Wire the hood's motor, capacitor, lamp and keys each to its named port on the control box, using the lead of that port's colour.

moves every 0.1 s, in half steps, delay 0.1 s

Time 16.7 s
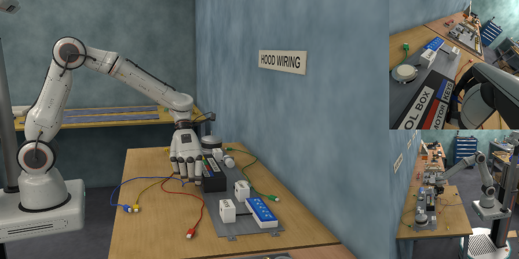C514 R502613516511599502507501400003t522549654i526581657m509564589r486561580l469560572e400501525

hold
hold
R506498499500500500500
R500498500500502500500
R498498500500504502500
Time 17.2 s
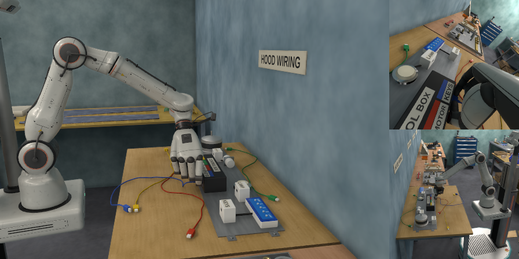C514 R502613517511599501506501400003t522549654i526582657m509564589r486561580l469560572e400501525

R498498500
R498500500502502502500
hold
hold
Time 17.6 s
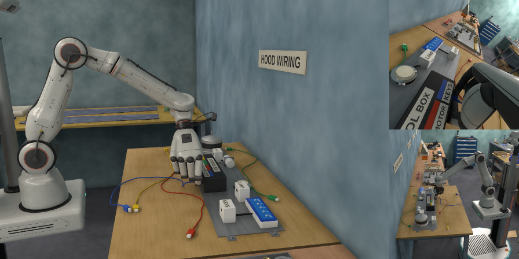C514 R501613517510599501504501400003t522549654i526582657m509564589r486561580l469560572e401501525

Rt502509496i502491495
Rt499500500i500499500
R500498500t500499500i500501500
Rt500498500i499502500
Rt501498500i500502500
Rt501497500i500502500
R498500500i500503500
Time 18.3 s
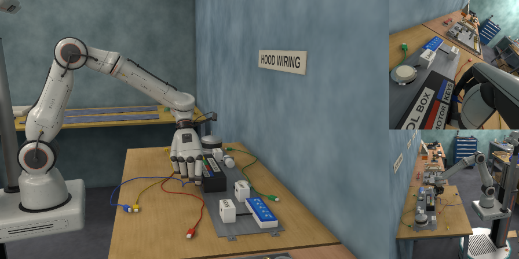C514 R501613517510599502504501400007t522546654i525584657m509564589r486561580l469560572e401501525

Rt500499500i499504500m500499504r500499502l500499502
Rt501501500m500499508r500500505l501497507
Rm500499508r500498505l501498504
Rt501501500i500500499m500500508r500495506l502497505
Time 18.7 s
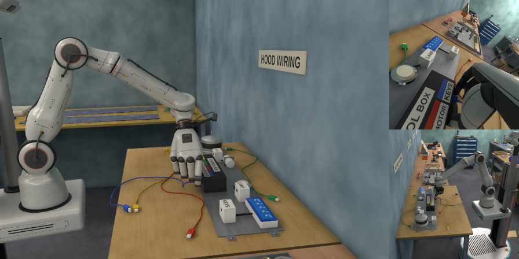C514 R501613517510599502504501400010t523545654i525588657m509563595r486560584l469557577e401501525

Rt501500500m500499507r500497506l501498504
Rm500498506r500498505l501498504
Rm500499504r500500503
Rr500500503l501500502
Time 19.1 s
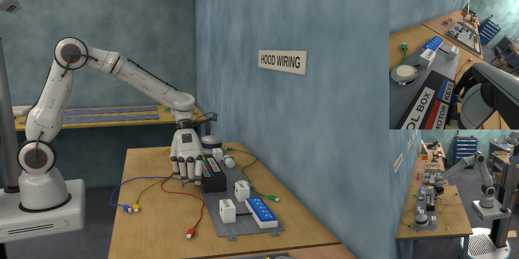C514 R501613517510599502504501400009t524545654i525589656m509561604r486556590l470554582e401501525

R496492499t500496500i499504500
R492484499r500501502l500501502
R488474496
R491468494500502500500i500501500
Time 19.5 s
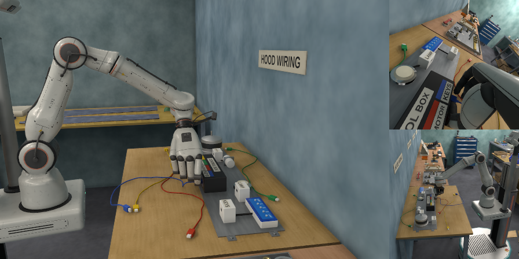C514 R500611517510599502504501400014t524542654i524592656m509562605r486557593l470555584e399500525

R492466488498508500500
R494468477498518498500
R496474465498526498500
R497478455498532500500
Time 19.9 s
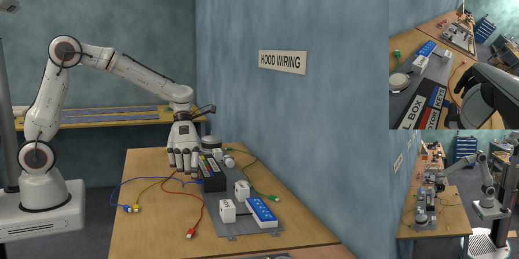C514 R499604513511599500494501400015t524541654i524593657m509562605r486557594l470555585e397500523

R498484453496536501500
R498488451496536501500
R498494451498536502500
R498496451498536502500
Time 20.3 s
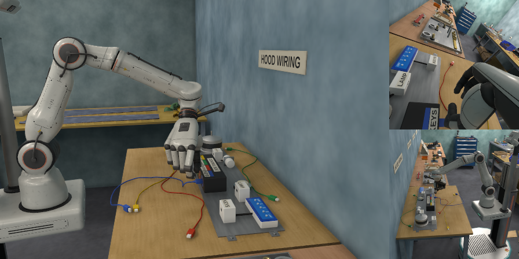C514 R499600502511599495468499405015t524541654i524593657m509562605r486557594l470555585e404502522

R498498451496536501500
R498498451496536501500
R498498453498536502500
R498498453498538502500
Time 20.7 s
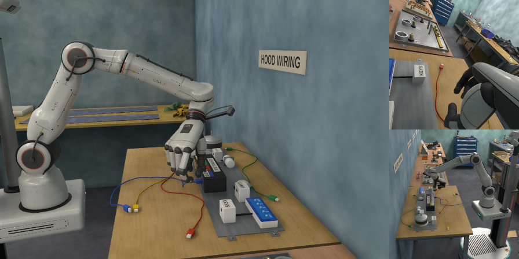C514 R498600491508599491443497418015t524541654i524593657m509562605r486557594l470555585e412506519

R496500453496538499500
R496500453496536499500
R498500453498536500500
R497500455498534500500
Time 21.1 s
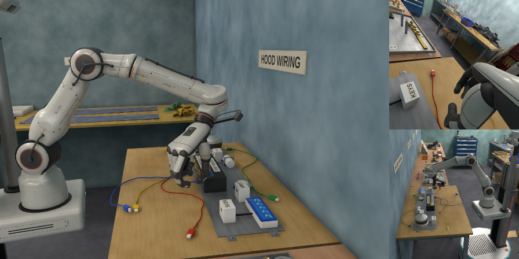C514 R498600481505599487422496438015t524541654i524593657m509562605r486557594l470555585e420511515

R497500455498536498500
R497502455498536498500
R497502455498536498500
R497504455498536498500
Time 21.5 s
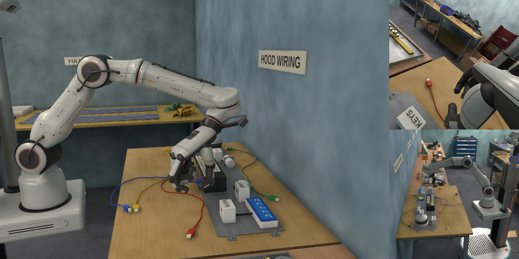C514 R498600471502599486408496462015t524541654i524593657m509562605r486557594l470555585e426517508

R497504455498536498500
R497508459498534498500
R497510459498536498500
R497512459499536496500
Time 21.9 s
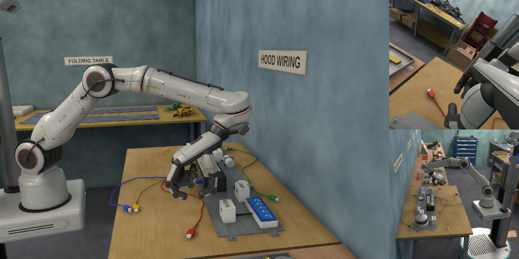C514 R497602461499599485401498489015t524541654i524593657m509562605r486557594l470555585e432524501

R499516459501536496500
R498520461500536498500
R498528463500534500500
R497532467500528498500
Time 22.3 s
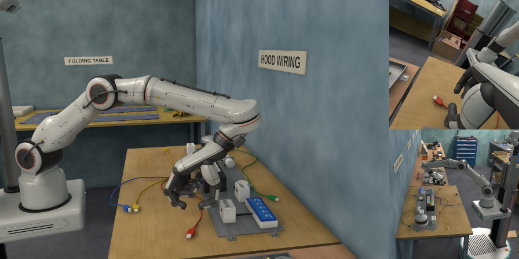C514 R497606452496599485402499518015t524541654i524593657m509562605r486557594l470555585e437533492

R498532477498520498500
R498530488498512498500
R498522498500504498500
R498510500
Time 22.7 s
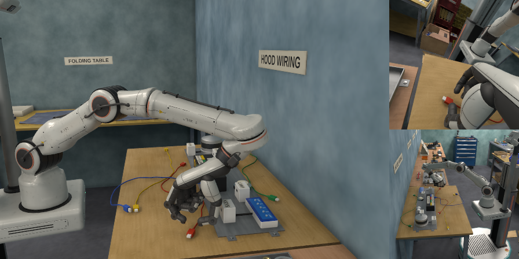C514 R497614448495599485405500531015t524541654i524593657m509562605r486557594l470555585e439538488

hold
hold
R498496502
hold
